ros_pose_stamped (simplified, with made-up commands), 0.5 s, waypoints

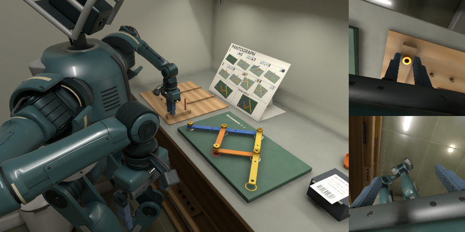R 311 -312 231, -1 0 -100, -38 -92 0, 110. L 191 392 47, 0 0 -100, -69 72 0, 27. Base. Camera 466 -663 676, -20 83 -52, 97 22 -3
right_pose: {position: {x: 0.3112, y: -0.3124, z: 0.2308}, orientation: {x: 0.981, y: -0.196, z: -0.003, w: 0.000}}
right_gripper: {position: 0.1100}
left_pose: {position: {x: 0.1913, y: 0.3921, z: 0.0466}, orientation: {x: 0.372, y: -0.928, z: 0.001, w: 0.000}}
left_gripper: {position: 0.0266}
base: {forward: 0.0000, left: 0.0000, turn_left: 0.000}

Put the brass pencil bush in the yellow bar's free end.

right_pose: {position: {x: 0.3110, y: -0.3125, z: 0.2308}, orientation: {x: 0.981, y: -0.196, z: -0.003, w: 0.000}}
left_pose: {position: {x: 0.1912, y: 0.3923, z: 0.0429}, orientation: {x: 0.372, y: -0.928, z: 0.001, w: 0.000}}
left_gripper: {position: 0.0000}
base: {forward: -0.0001, left: -0.0001, turn_left: 0.000}
